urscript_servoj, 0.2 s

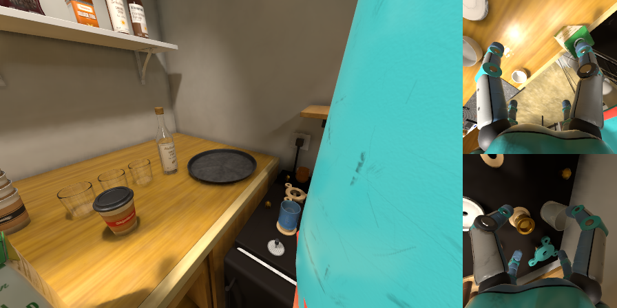R joints -33 14 55 105 19 -76 83, 8 -706 101, 0 -45 -89, -72 -62 32, 102, tips 0 -58 123, 57 0 123, 0 57 123, -57 0 123. L joints 91 38 -66 86 -84 99 -23, 478 104 428, 0 0 -100, 0 -100 0, 126, tips 0 73 123, 73 0 123, 0 -73 123, -73 0 123. Torso joints 667. Base. Head -58 25. Camera 125 -78 445, 48 -77 -42, -85 -53 0
servoj([-0.5770, 0.2432, 0.9578, 1.8336, 0.3331, -1.3185, 1.4452]) # right
rq_move(49) # right
set_thumb([0.000, -0.058, 0.123]) # right
set_index([0.057, 0.000, 0.123]) # right
set_middle([0.000, 0.057, 0.123]) # right
set_ring([-0.057, 0.000, 0.123]) # right
servoj([1.5852, 0.6655, -1.1524, 1.5050, -1.4593, 1.7196, -0.3955]) # left
rq_move(0) # left
set_thumb([0.000, 0.073, 0.123]) # left
set_index([0.073, 0.000, 0.123]) # left
set_middle([0.000, -0.073, 0.123]) # left
set_ring([-0.073, 0.000, 0.123]) # left
set_torso([0.667])
set_base([0.000, 0.000, 0.0000])
set_head([-1.0099, 0.4362])

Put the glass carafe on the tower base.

servoj([-0.5513, 0.2843, 0.9673, 1.7373, 0.3458, -1.2741, 1.4211]) # right
